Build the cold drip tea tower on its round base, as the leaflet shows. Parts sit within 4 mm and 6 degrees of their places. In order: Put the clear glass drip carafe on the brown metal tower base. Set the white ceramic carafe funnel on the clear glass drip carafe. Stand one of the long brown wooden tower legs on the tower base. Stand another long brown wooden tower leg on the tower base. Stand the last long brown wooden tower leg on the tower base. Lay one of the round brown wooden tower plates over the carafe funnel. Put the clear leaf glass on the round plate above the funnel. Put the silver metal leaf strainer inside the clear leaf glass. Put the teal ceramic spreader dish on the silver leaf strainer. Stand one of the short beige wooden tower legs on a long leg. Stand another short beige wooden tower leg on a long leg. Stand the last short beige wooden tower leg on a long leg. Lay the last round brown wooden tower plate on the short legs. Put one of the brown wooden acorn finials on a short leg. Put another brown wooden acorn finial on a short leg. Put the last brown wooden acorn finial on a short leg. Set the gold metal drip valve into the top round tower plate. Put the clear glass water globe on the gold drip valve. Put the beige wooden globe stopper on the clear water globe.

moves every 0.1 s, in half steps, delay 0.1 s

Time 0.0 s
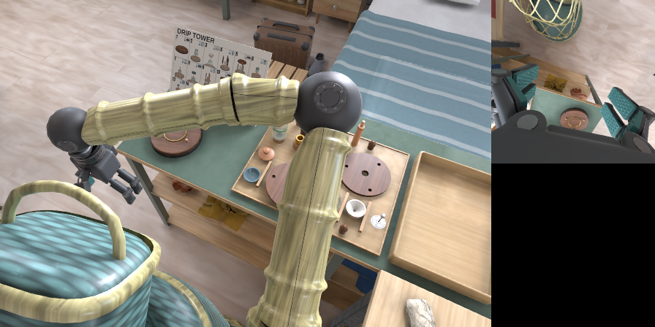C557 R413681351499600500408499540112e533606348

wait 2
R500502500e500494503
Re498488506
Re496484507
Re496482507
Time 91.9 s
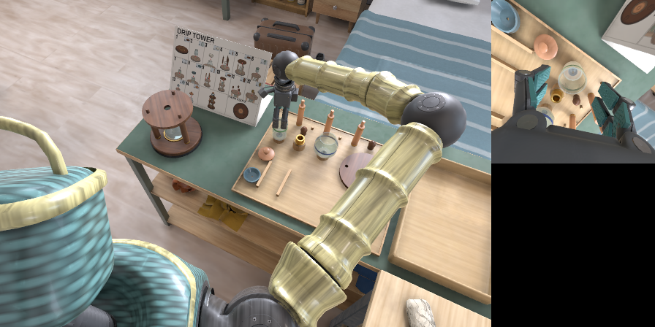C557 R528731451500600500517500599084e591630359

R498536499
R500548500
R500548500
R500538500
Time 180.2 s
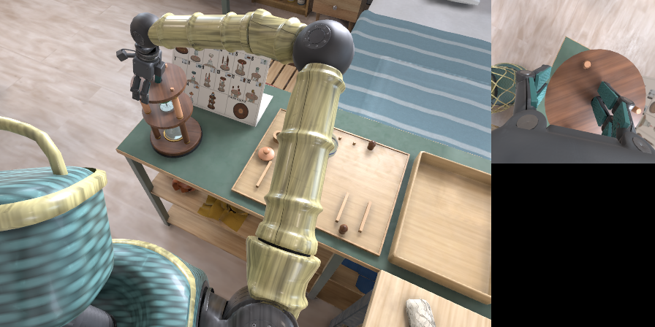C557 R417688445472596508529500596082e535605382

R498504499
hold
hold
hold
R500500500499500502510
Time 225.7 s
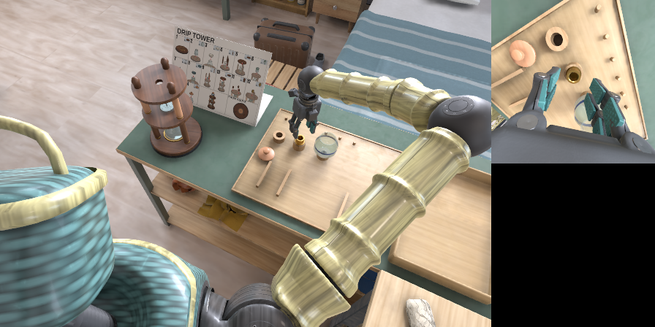C557 R547737441500600500594500535055e598622348

R498516499
R498508499
hold
hold
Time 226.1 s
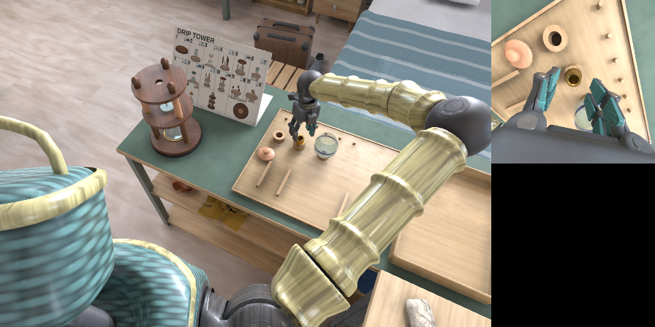C557 R547740441500600500594500535055e598623349

R499504502
R499512502
R499526502
R499536502
R500536500
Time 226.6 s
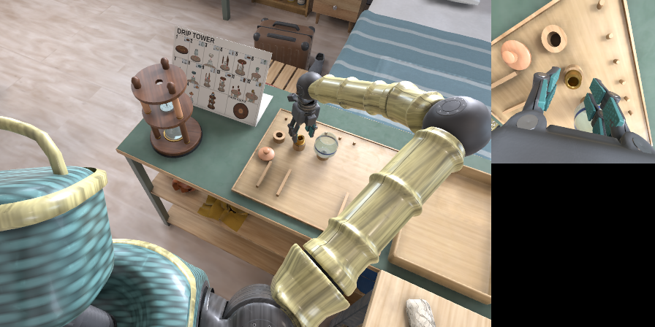C557 R547743441500600500594500535055e597625351

R500530500
R500520500
R498512499
hold
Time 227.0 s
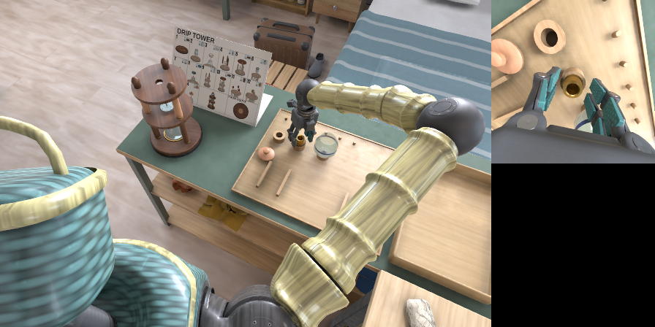C557 R547751441500600500594500535055e596628353

hold
R500498500500500500460
R500498500500500500460
R499498502500500500460
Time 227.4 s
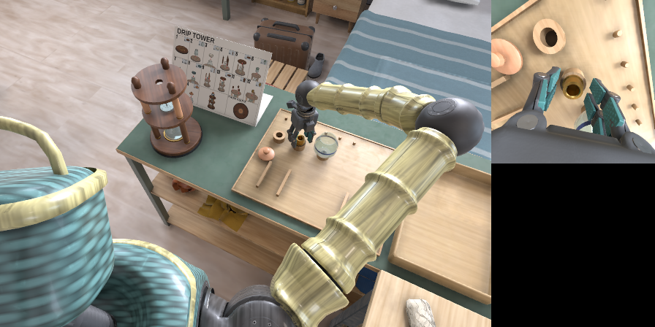C557 R547751441500600500594500535047e596628353

R497498500500500500463
R498500499
hold
hold
hold
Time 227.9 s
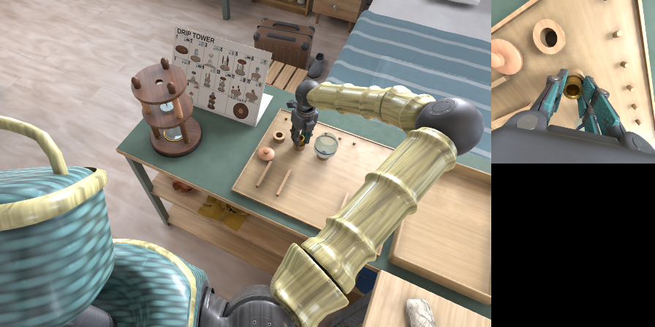C557 R547751441500600500594500535029e596628353

R500496500
R500490500
R498478499
R497468500
R496452499
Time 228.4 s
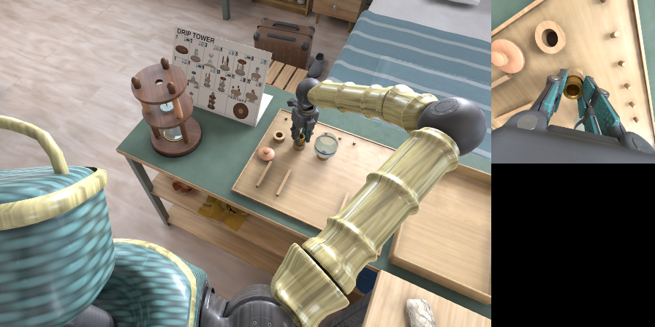C557 R547747442500600500594500535029e597626352

R490438499
R472428502
R455424504
R438422508
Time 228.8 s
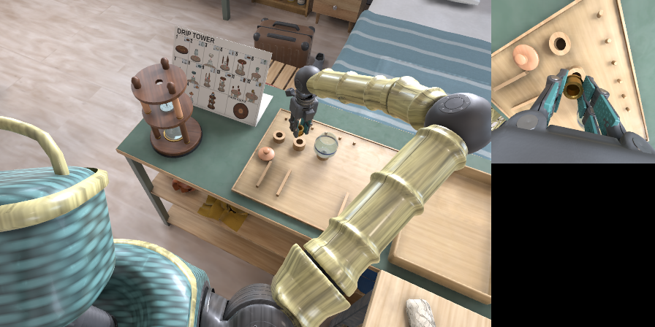C557 R541732442500600500594500535029e596619350

R428422508
R423424508
R421426510500500500500
R420430508
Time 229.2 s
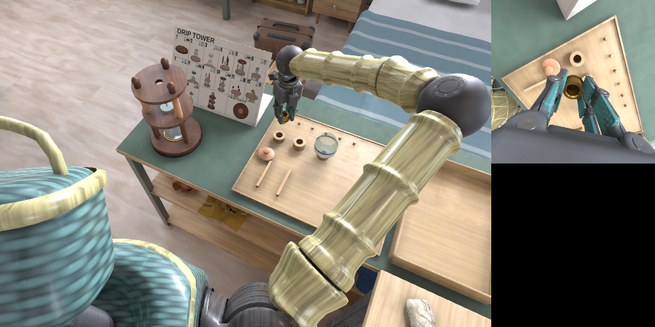C557 R527717444500600500594500535029e590612352

R419430510
R419432510
R419432510
R419430510
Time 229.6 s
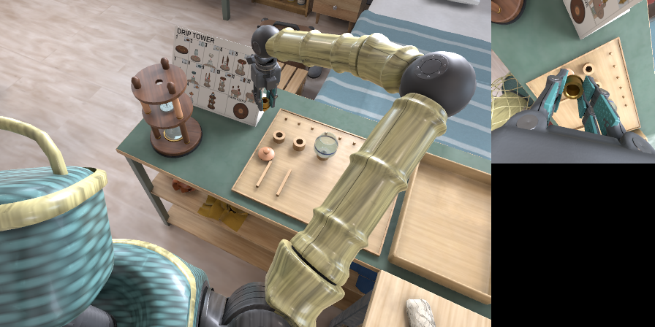C557 R507700446500600500594500535029e578602358

R420432508
R417432509
R419432510
R419430510
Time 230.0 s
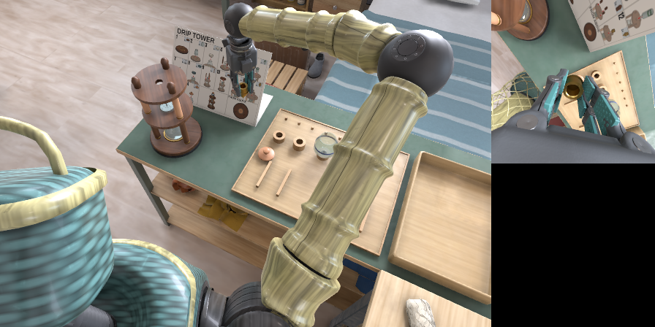C557 R489685449500600500594500535029e566594362

R417432509
R419434510
R417434509
R414436509
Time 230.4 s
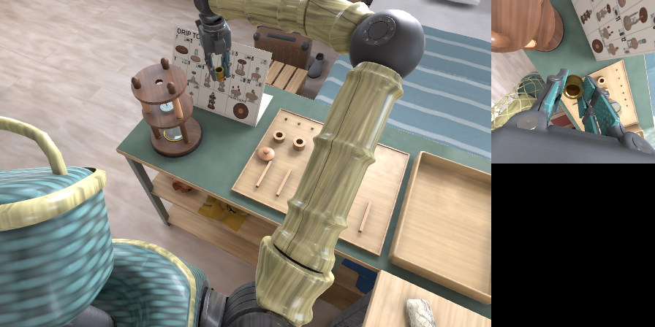C557 R471670451500600500594500535029e552588366

R410440511
R407452511
R403462513500500500500
R399474512
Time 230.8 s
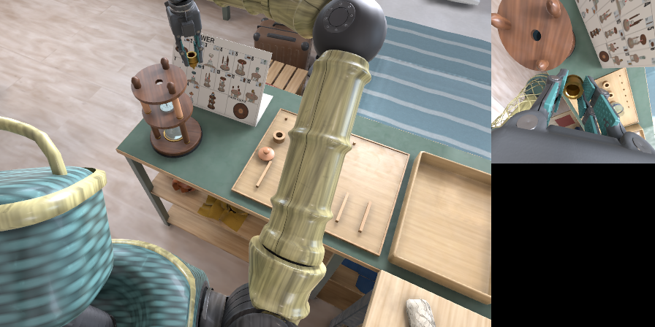C557 R453660453500600500594500535029e540585369

R396486512
R402504511
R412520512
R435538508
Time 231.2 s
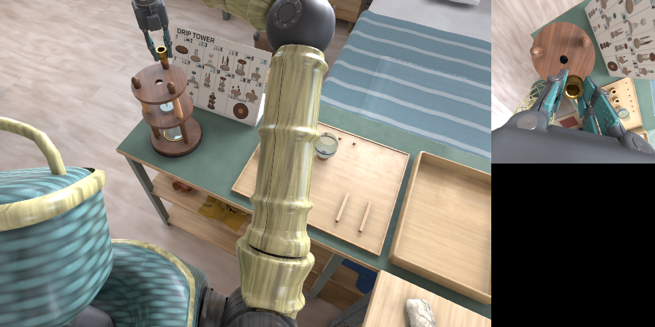C557 R429660456500600499594500535029e517587376

R462550505
R486552501
R496546499
R498536499
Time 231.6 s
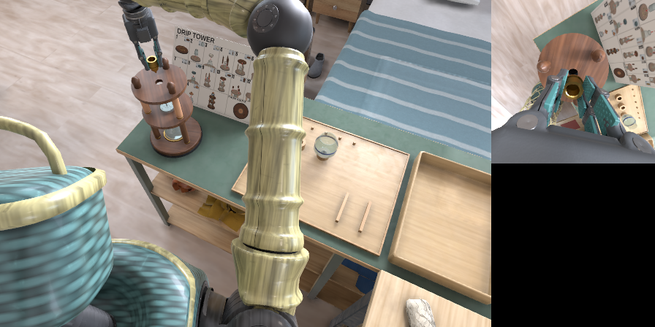C557 R423670456500600500594500535029e513592379

R498526499
R503514500
R503506500
R501502498
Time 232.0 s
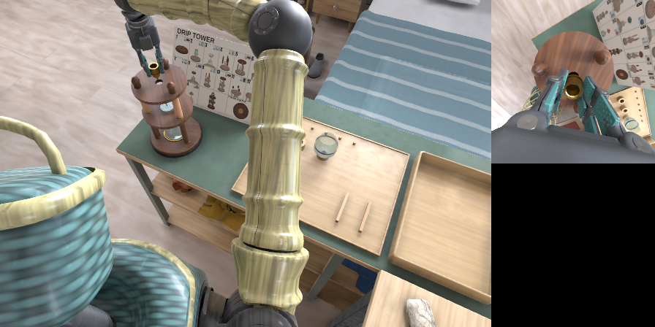C557 R423675456500600500594500535029e513593380

hold
hold
hold
R499502502
R499508502
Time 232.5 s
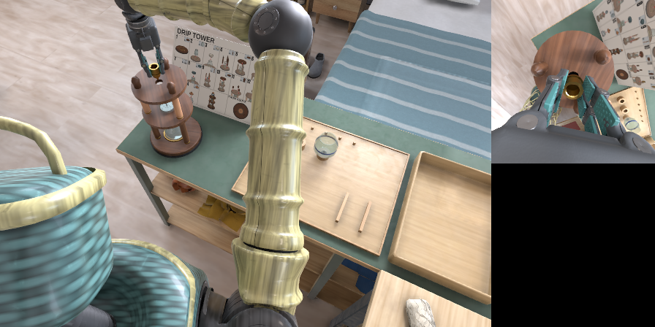C557 R424675456500600500594500535029e513593380

R499516502
R499522502
R498524499
R498524499
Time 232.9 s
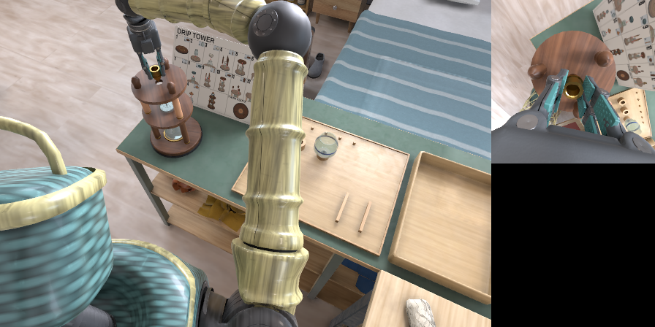C557 R423679457500600500594500535029e513595381

R498524499
R500522500
R500516500
R500508500
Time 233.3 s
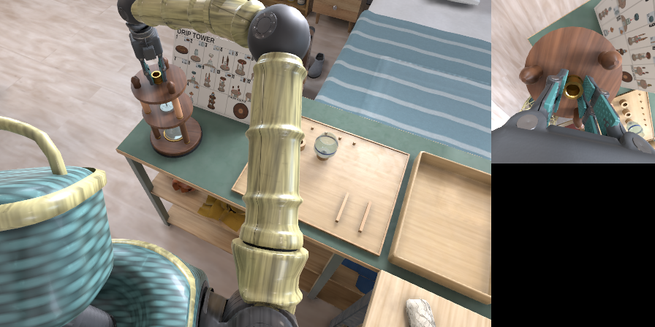C557 R423684457500600500594500535029e513597382

hold
hold
R500500500500500500515
hold
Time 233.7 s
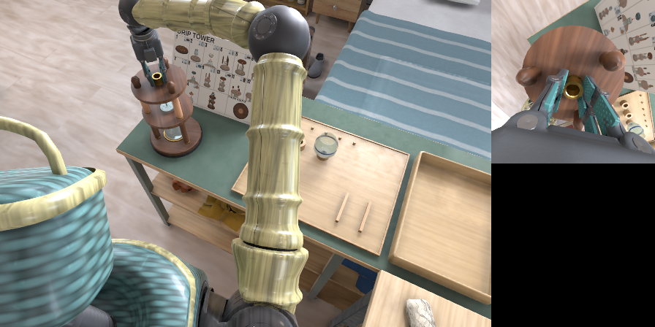C557 R423685457500600500594500535029e513598382

hold
hold
hold
R498496499
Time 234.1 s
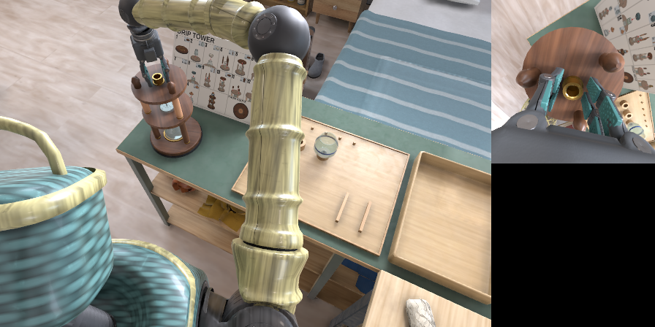C557 R423685457500600500594500535044e513598382

R498490499
R498476499
R501460498
R511440496
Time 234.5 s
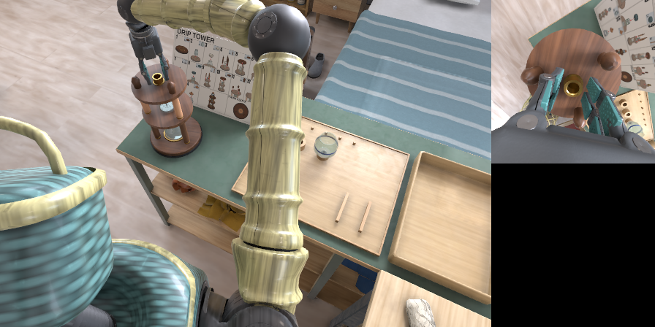C557 R423680457500600500594500535044e513596381

R526430493500500500505
R553440490e540464474
R578456485500500500508
R594478482
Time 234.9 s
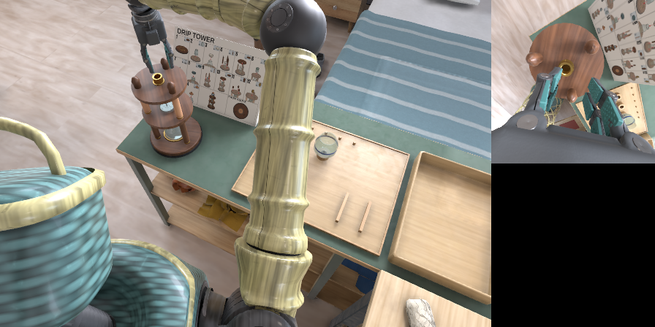C557 R434667454499600500594500535054e523588375

R599496482498500499504
R601510483
R602518481498500499505
R600526480
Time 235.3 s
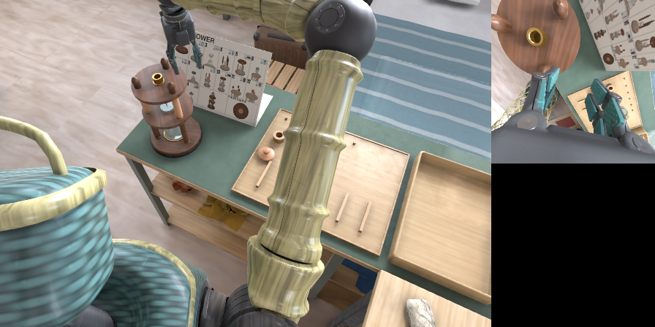C557 R457669450500600500594500535064e542587369

R599530482500500500505
R596532482
R596534482498500499504
R594536482
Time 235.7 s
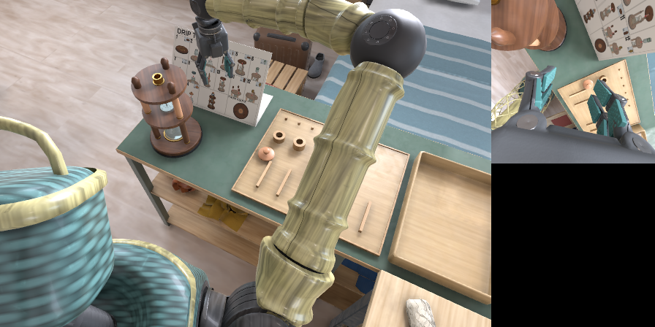C557 R479676446500600500594500535073e560590362

R594538482500500500505
R594540482
R595540483500500500505
R594538482
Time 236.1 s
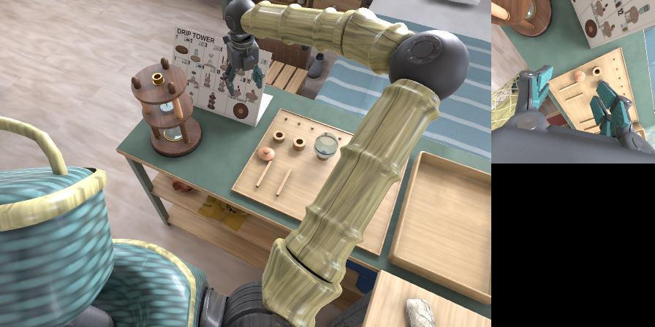C557 R497684443499600500594501535081e572593357

R594540482500500497505
R594538482
R594538482498500499504
R594538482
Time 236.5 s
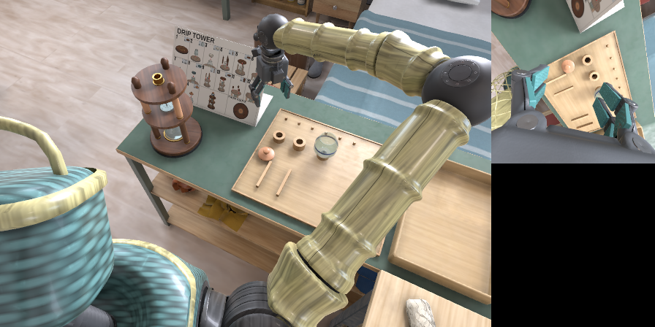C557 R521694439500600500594500535092e590601346

R594540482500500500505
R594540482
R591542482500502500505
R591544482
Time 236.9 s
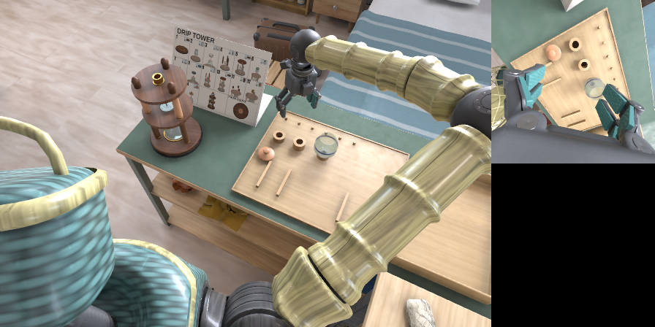C557 R542703435499600500594501535102e602609337

R589544484501500498504
R587548484
R581552485
R567554486
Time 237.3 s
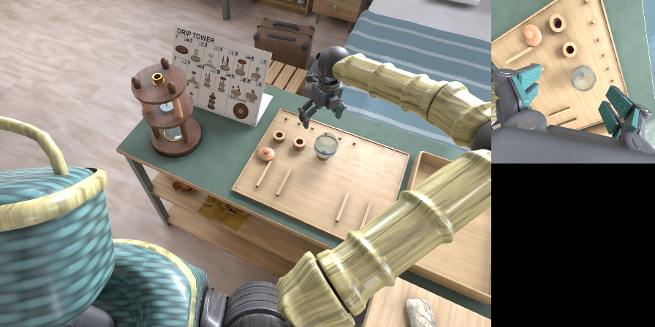C557 R560713432499600500594500535106e609615330

R550556490
R527552496
R510548498498500499503
R500536500
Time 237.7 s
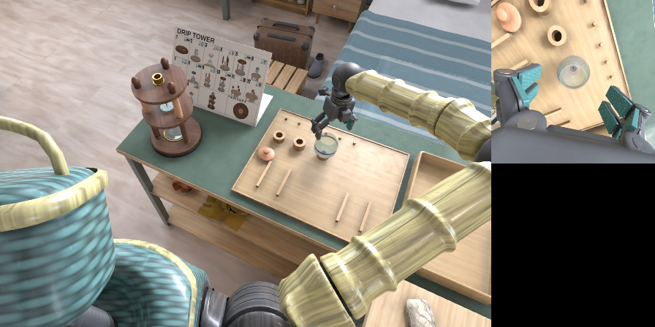C557 R569726430500600500594500535108e613622328

R497526500
R498514499
R498508499
hold
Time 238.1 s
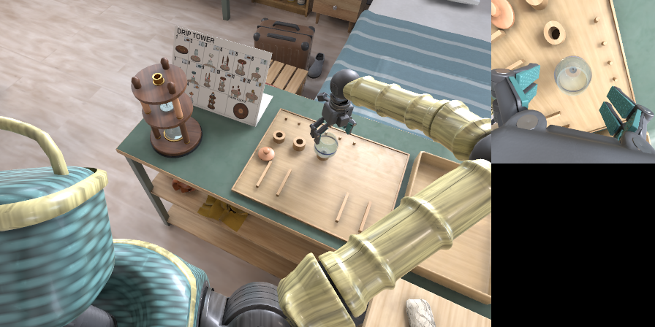C557 R570731430500600499594500535109e612623329

hold
hold
hold
R497506500
R497516500
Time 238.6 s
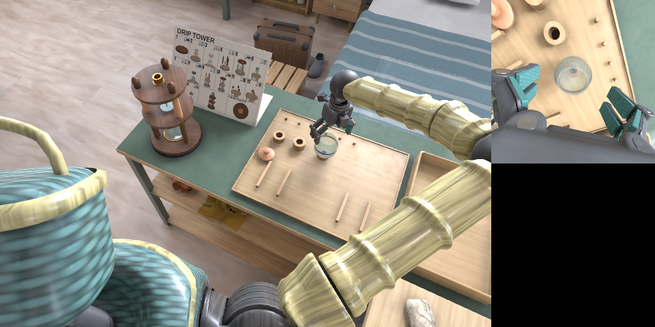C557 R569731430500600500594500535109e612623329

R499536502
R499556502
R497560500
R497552500
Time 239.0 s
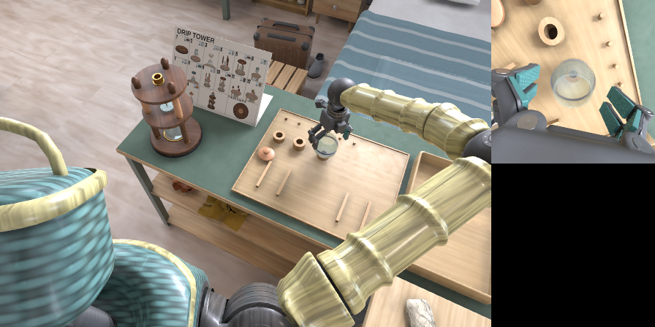C557 R569742430500600499594500535109e611627333

R498540499
R498532499
R500520500
R500512500
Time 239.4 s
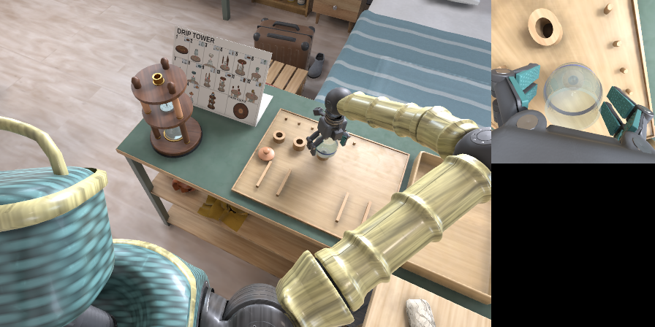C557 R569749430500600499594500535109e610629336

R498504499
hold
hold
R498500499502500501460
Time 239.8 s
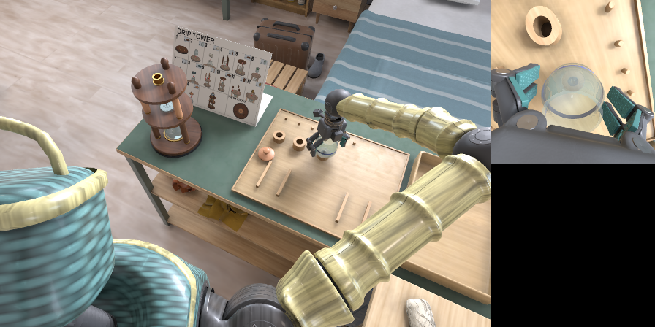C557 R569750430500600500594500535109e610629336

R500500500502500501460
R500498500500500500460
R498498499500500500460
R497500500500500500490
